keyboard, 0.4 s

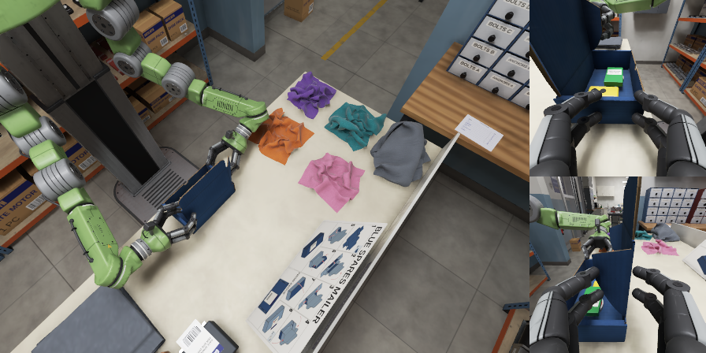R -266 868 312, 62 26 74, 77 -4 -64, 47, tips 19 -33 147, 18 29 147, -18 30 147, -18 -30 147. L -196 945 518, -59 35 -73, -77 2 63, 45, tips 19 31 147, 18 -30 147, -18 -31 147, -18 30 146. Base. Camera 1806, -2 89 45, 100 2 0

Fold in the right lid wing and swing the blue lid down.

R> d5 w7 x10 index 0 -6 0 middle 0 -6 0 ring 0 5 0 L> x1 thumb -2 -1 -1 index 0 -1 1
